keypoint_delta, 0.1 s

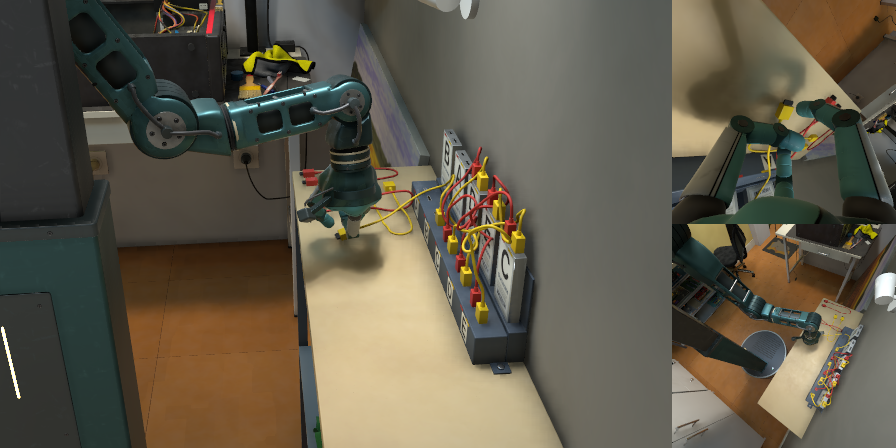R 13 653 1191, -7 87 48, -22 -48 85, 27, tips 0 15 119, 22 13 153, -22 13 152. Base. Camera 688, 0 48 88, 100 0 0

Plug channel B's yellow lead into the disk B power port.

R501500501499498502499503494t500500500i501500499m500500500 B500500500
